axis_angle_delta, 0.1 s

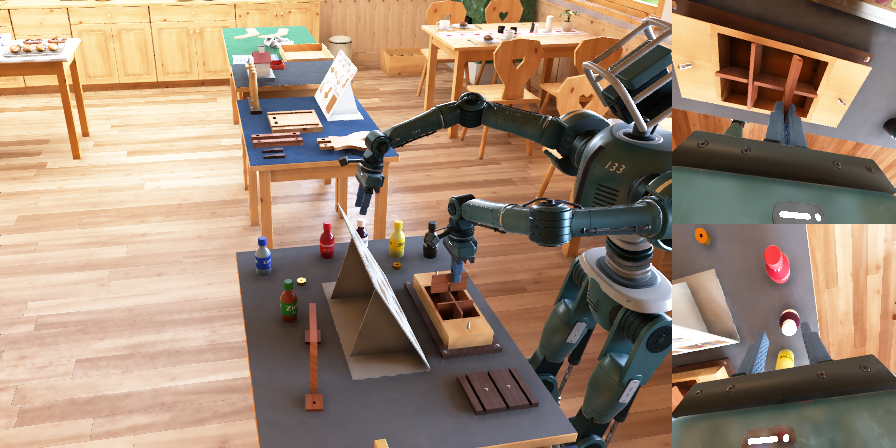R 618 -401 1015, 21 1 -98, 1 -100 -1, 46. L 438 -58 960, 0 0 -100, 0 -100 0, 4. Base. Camera 1047 1312 1904, -18 -86 -47, -98 20 1

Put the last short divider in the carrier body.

left position: 0.0 0.0 -0.5; rotation: -0.09 -0.98 -0.19 0.1; gripper: 0.0
